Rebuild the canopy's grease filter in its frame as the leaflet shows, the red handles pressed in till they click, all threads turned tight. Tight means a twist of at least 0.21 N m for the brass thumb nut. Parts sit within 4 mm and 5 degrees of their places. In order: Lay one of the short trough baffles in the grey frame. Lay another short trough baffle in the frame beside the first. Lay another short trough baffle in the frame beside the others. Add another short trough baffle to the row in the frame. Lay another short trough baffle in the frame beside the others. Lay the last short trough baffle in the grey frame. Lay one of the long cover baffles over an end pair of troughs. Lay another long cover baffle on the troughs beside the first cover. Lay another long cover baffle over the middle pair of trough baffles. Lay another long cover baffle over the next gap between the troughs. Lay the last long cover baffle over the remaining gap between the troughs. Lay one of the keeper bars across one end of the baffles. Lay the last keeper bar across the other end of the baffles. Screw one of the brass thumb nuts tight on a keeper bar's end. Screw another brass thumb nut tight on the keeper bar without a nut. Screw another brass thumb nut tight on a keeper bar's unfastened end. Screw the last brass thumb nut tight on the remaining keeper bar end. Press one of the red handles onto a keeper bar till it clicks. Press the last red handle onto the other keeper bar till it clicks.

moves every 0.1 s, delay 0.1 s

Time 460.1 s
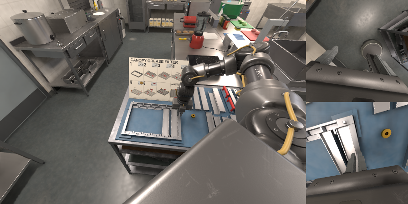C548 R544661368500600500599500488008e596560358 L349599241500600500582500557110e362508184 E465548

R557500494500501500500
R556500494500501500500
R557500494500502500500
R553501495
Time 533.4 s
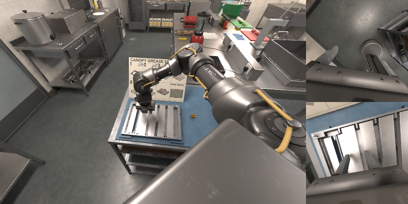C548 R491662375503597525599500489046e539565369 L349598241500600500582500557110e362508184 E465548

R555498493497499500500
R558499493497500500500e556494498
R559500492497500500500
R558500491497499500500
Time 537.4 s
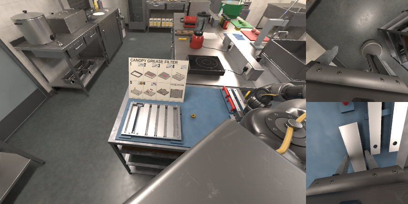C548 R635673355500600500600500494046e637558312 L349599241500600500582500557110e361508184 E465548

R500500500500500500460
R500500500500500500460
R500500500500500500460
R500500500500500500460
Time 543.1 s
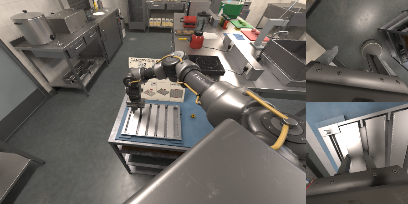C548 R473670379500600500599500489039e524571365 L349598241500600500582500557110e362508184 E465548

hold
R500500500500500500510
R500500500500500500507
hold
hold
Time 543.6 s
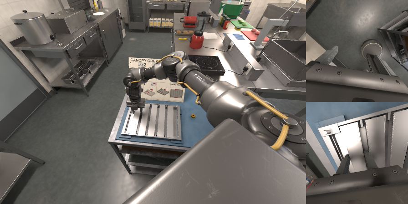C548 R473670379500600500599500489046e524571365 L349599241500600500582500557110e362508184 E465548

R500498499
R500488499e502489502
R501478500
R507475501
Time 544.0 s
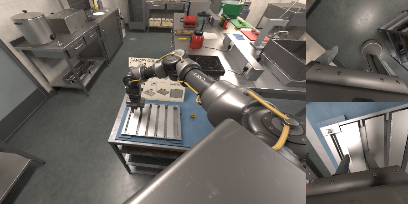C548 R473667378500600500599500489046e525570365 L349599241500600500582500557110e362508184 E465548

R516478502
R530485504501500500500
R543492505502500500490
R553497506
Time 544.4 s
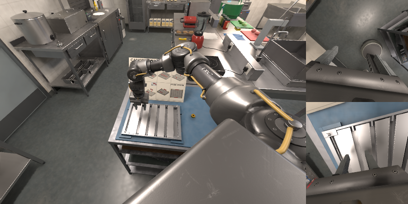C548 R482659380500600501599500489046e533563368 L349599241500600500582500557110e362508184 E465548

R557499506501500500500
R558500506502500499500
R557500506e550493498
R558500506502500499500
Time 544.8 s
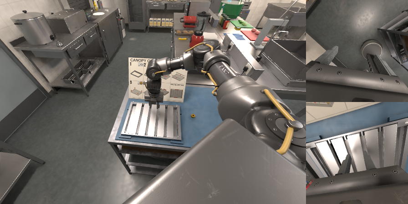C548 R504659382500600504599500489036e554562369 L349598241500600500582500557110e361508184 E465548

R557500506
R557500506502500500500
R558500506
R558500506502500500500
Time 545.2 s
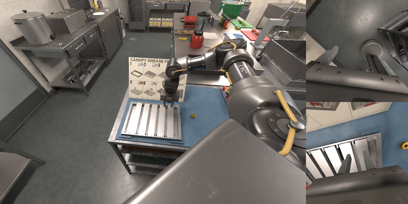C548 R525658384501600506599500489036e576559366 L349598241500600500582500557110e362508184 E465548

R557500506502500500500
R557500506502500499500
R557500506502500499500e540495478
R557500506
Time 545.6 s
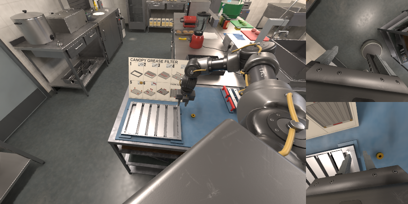C548 R549658387501600509599500489036e595559358 L349598241500600500582500557110e362508184 E465548

R558500506502500500500
R557500506502500500500
R557500506502500500500
R556499507502500500500
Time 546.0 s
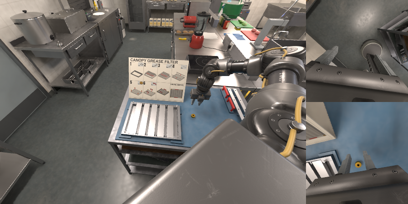C548 R575659390501599511599500489036e611558347 L349598241500600500582500557110e362508184 E465548

R557499507503500499500
R558500506
R558500506502501500500
R557500506502501500500
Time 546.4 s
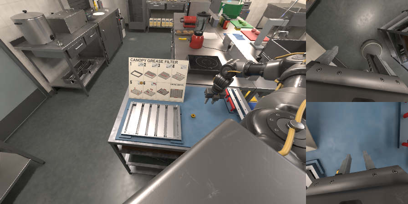C548 R596659392502599514599500490036e621558337 L349598241500600500582500557110e362508184 E465548

R557500506502500500500
R556500506502500499500
R556499507503500499500
R557500507
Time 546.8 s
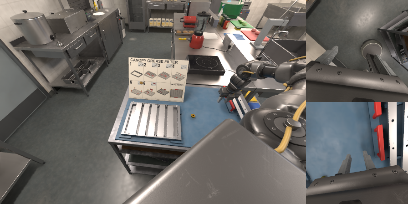C548 R619659394501599516599500489036e626558331 L349598241500600500582500557110e361508184 E465548

R557500506502500500500
R553500506502500500500
R548501505502500499500
R534504504502500499500
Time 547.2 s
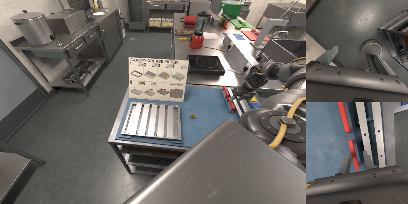C548 R645659397501598519599501489036e625558332 L349598241500600500582500557110e362508184 E465548

R520506502
R508505501
R503502500
hold
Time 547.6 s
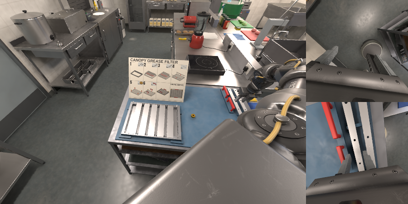C548 R652661398502598520599500489036e623561335 L349598241500600500582500557110e362508184 E465548

hold
hold
R499507500
R499514500
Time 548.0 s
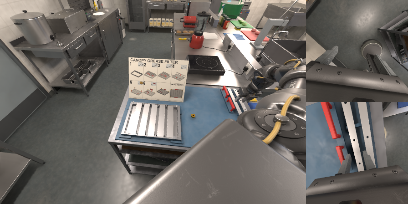C548 R653661398502598521599500489036e623561335 L349598241500600500582500557110e362508184 E465548

R499517500
R500516500
R500515500
R500514500
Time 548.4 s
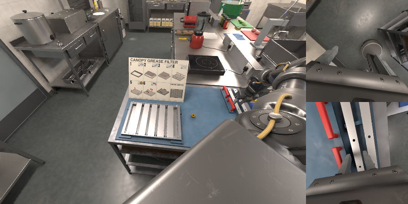C548 R652667398502598520599500489036e621564337 L349598241500600500582500557110e362508184 E465548

R500508499
hold
hold
R500500500
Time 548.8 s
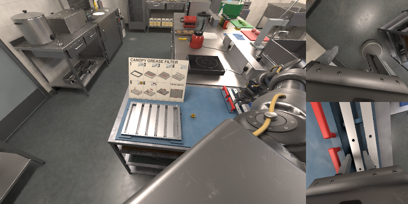C548 R652670398502598521599500489036e619566338 L349598241500600500582500557110e362508184 E465548

hold
hold
R500500500500500500464
hold
hold
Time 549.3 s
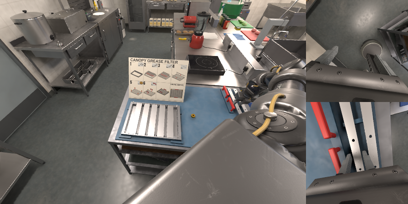C548 R652671398502598521599500489026e619566338 L349598241500600500582500557110e362508184 E465548

hold
R500493500
R501481500
R499472500
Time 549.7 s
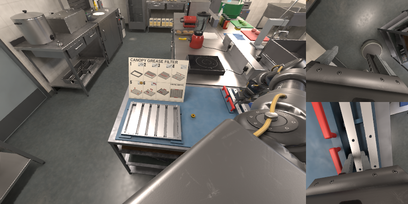C548 R652669398502598521599500489023e619566338 L349598241500600500582500557110e362508184 E465548

R493472499
R489478498500498500500
R489487499500494500500
R489494500500490500500
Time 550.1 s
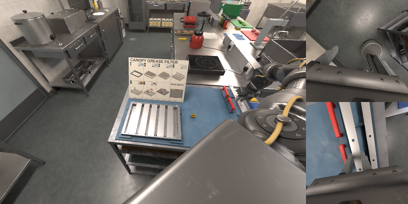C548 R650659398502598521600500491023e624560334 L349598241500600500582500557110e362508184 E465548

R488497500500486500500
R485497499500482500500
R483497499500481500500
R481497499500481500500
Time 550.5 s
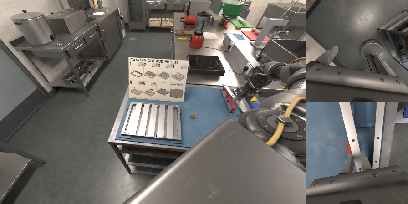C548 R645658397499598521600500509023e625558331 L349598241500600500582500557110e361508184 E465548

R480498498500481500500
R478499498500480501500
R479500498500481501500
R479500499500481500500
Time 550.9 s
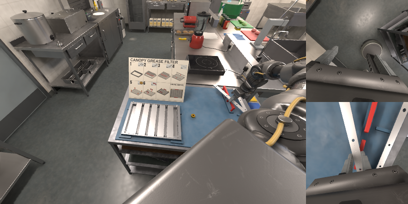C548 R636658397492598519592500540023e626558331 L349598241500600500582500557110e362508184 E465548

R479499498500481500500
R478499498500481500500
R478499498500481500500
R478499498500481500500
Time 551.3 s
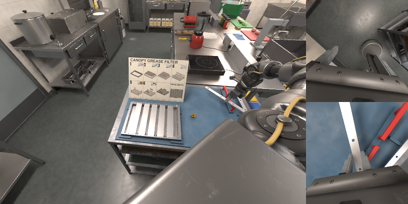C548 R628658396488598517580500560023e626558331 L349598241500600500582500557110e361508184 E465548

R478499499500481501500
R478499498500481501500
R478499498500480500500
R478499498500481500500
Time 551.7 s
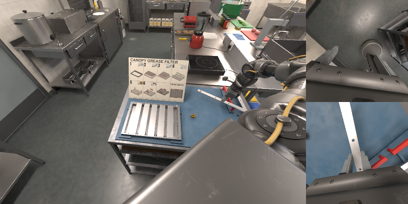C548 R618658396483598512557500582023e625558332 L349598241500600500582500557110e362508184 E465548

R478499498499481500500
R477499498499481500500
R476499499500481500500
R478500498500482500500
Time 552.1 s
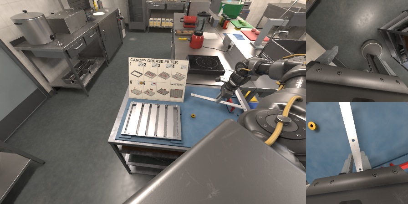C548 R609657395480598506532500595023e622558335 L349598241500600500582500557110e362508184 E465548

R481499498500484500500
R480499499500488500500
R477499499500493500500
R467499499
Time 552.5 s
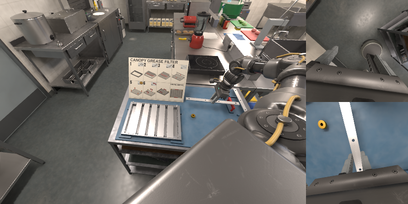C548 R601658395480598503512500599023e620559338 L349598241500600500582500557110e362508184 E465548

R456499499
R448499499
R444499500e485500515
R442499500500499501500
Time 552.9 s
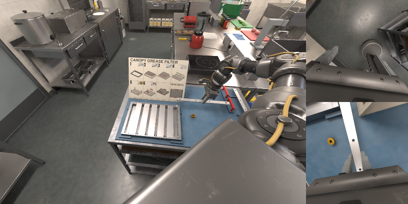C548 R582658394480598502512500599023e617560341 L349598241500600500582500557110e361508184 E465548

R442499500
R443500499
R444499500
R443499500
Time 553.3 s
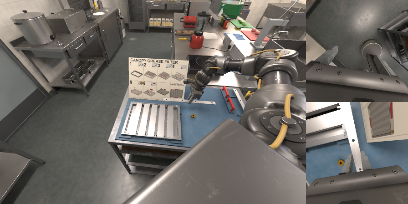C548 R559658395479598502511500599023e608561349 L349598241500600500582500557110e362508184 E465548

R443499499
R443499500e464503521
R443499500e462503520
R443499500e458503520
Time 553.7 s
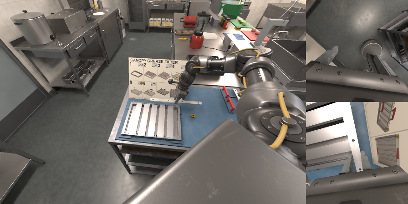C548 R536658395479598502511500599023e595563358 L349599241500600500582500557110e362508184 E465548

R443499500
R446499500
R451501499
R461503499
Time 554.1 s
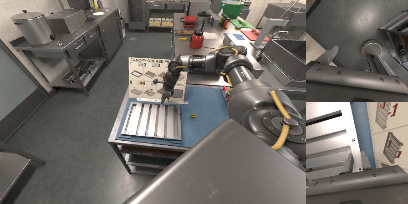C548 R515658395479598502511500599023e578565365 L349598241500600500582500557110e362508184 E465548

R474506500
R487506500
hold
hold
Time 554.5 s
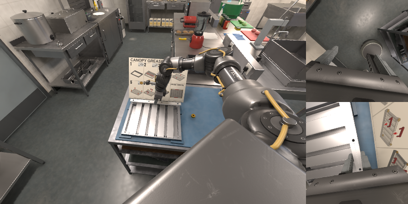C548 R503660395479598502511500599023e567567367 L349599241500600500582500557110e362508184 E465548

hold
hold
hold
R499501500
R499503500
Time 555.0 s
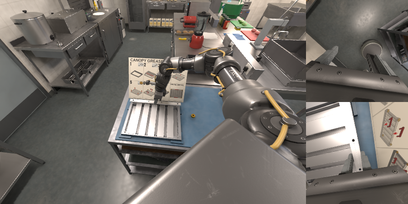C548 R503660395479598502511500599023e567567367 L349598241500600500582500557110e362508184 E465548

R499505499500500499500
R500505500
R500505500
R500506499
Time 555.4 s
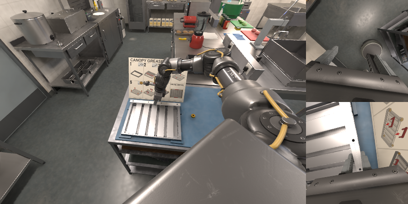C548 R503662395480598502511500599023e566568367 L349598241500600500582500557110e362508184 E465548

R500506499
R500505500
R500505500
R500505500
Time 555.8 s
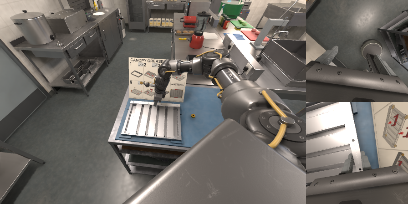C548 R503665395480598502511500599023e565570367 L349598241500600500582500557110e362508184 E465548

hold
hold
hold
R501500499500500500511
hold
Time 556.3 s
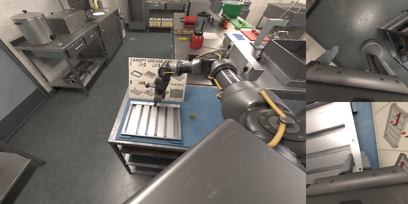C548 R503666395480598502511500599023e565571367 L349598241500600500582500557110e362508184 E465548

R500500500
hold
R500499500
R501491500
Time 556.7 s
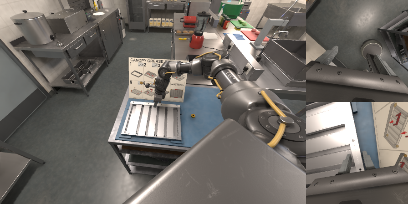C548 R503666395479598502511500599034e565571367 L349598241500600500582500557110e362508184 E465548

R502482500500501500500
R509480500500502500500
R518486499500504500500
R533493499500509500500
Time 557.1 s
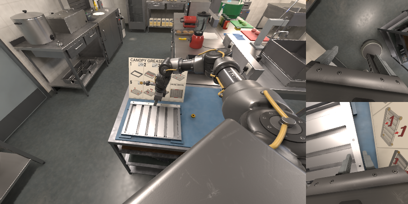C548 R504661395479598503512500599034e568568367 L349599241500600500582500557110e362508184 E465548

R544496500500513500500
R553499500500516500500
R558500499500517500500
R560500498500517500500
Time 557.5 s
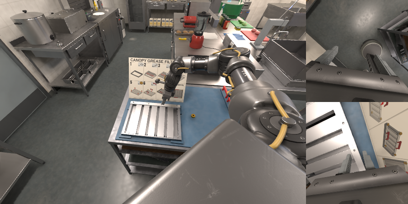C548 R518658395480598505525500597034e583566363 L349599241500600500582500557110e362508184 E465548

R560499499500516500500
R559500499500516500500
R559500499500517500500
R559500499500517500500
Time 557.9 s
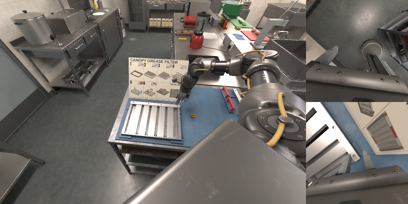C548 R545659394482598511550500587034e601564354 L349598241500600500582500557110e362508184 E465548

R560500499500517500500
R560500499500516500500
R560500499500516500500
R559500499500517500500
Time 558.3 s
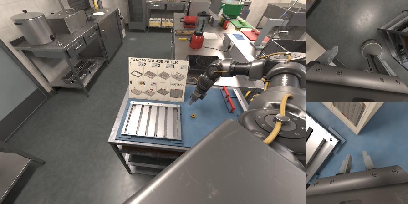C548 R569659394485598515569500572034e615561343 L349598241500600500582500557110e362508184 E465548

R559500499500517500500
R560500499500517500500
R560500499500516500500
R559500499500516500500
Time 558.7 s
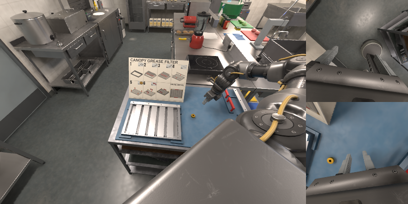C548 R594659393489598518584500554034e624558334 L349598241500600500582500557110e362508184 E465548

R559500499500516500500
R560500498500517500500
R559500498500517499500e507500490 Le500500501
R560500498500517499500
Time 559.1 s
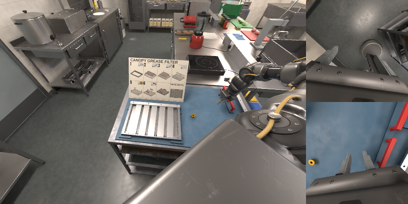C548 R615659393492598519594501535034e628555328 L349598241500600500582500557110e362508184 E465548

R559499500500517500500
R560500498500517500500
R558500498500516499500
R551500499500515499500
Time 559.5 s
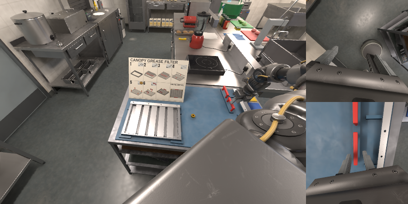C548 R640659392497598520599501512034e629556327 L349598241500600500582500557110e362508184 E465548

R542501500501514499500
R529504500501509500500
R519506499
R509505499
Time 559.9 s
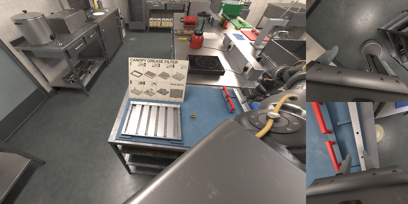C548 R661659392502598521599500490034e626559331 L349598241500600500582500557110e362508184 E465548

R503502500500500499500
R500500500
hold
hold
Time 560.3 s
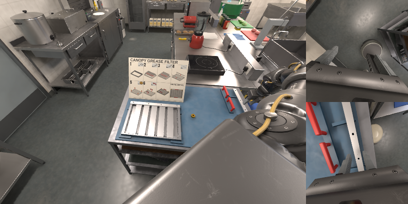C548 R663661392502598521599500490034e625561332 L349598241500600500582500557110e361508184 E465548

R500507500
R500514500500501500500
R500518500
R500516500
